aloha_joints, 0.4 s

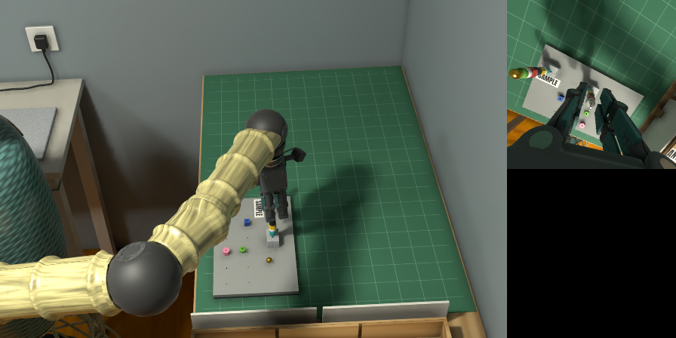R joints 112 0 81 93 109 79 58, 605 296 124, 5 3 -100, 53 -85 0, 25. Torso joints 492. Camera 993 -807 1315, -27 69 -67, 94 33 -4
[1.948, -0.002, 1.412, 1.621, 1.899, 1.378, 1.016, 0.22, 0.492]

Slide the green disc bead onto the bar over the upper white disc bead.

[2.006, 0.049, 1.392, 1.781, 1.744, 1.246, 1.189, 0.22, 0.492]
